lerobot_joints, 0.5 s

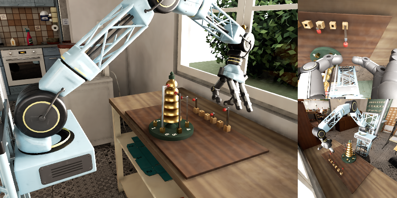R joints 4 45 7 73 -7 81 99, 781 -17 162, -33 -4 -94, -8 -99 8, 24, tips 0 -25 158, 30 125 157, 0 23 160, -30 124 157. Torso joints 420. Base. Camera 41 -703 529, 45 83 -33, 88 -48 -2
{"j1.pos": 4.2, "j2.pos": 45.3, "j3.pos": 6.6, "j4.pos": 72.9, "j5.pos": -6.9, "j6.pos": 81.5, "j7.pos": 98.8, "grip.pos": 16, "thumb_x.pos": 0.0, "thumb_y.pos": -25.1, "thumb_z.pos": 158.1, "index_x.pos": 30.3, "index_y.pos": 124.5, "index_z.pos": 157.1, "middle_x.pos": 0.0, "middle_y.pos": 22.6, "middle_z.pos": 159.6, "ring_x.pos": -30.3, "ring_y.pos": 124.3, "ring_z.pos": 157.2, "t1.pos": 420.2, "forward.pos": 0.0, "left.pos": 0.0, "turn_left.pos": 0.0}

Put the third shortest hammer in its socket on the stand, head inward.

{"j1.pos": 3.8, "j2.pos": 47.5, "j3.pos": 6.3, "j4.pos": 69.8, "j5.pos": -7.1, "j6.pos": 82.1, "j7.pos": 98.5, "grip.pos": 16, "thumb_x.pos": 0.0, "thumb_y.pos": -25.0, "thumb_z.pos": 158.1, "index_x.pos": 30.3, "index_y.pos": 124.2, "index_z.pos": 157.4, "middle_x.pos": 0.0, "middle_y.pos": 23.1, "middle_z.pos": 159.5, "ring_x.pos": -30.3, "ring_y.pos": 124.2, "ring_z.pos": 157.2, "t1.pos": 420.1, "forward.pos": 0.0, "left.pos": 0.0, "turn_left.pos": 0.0}
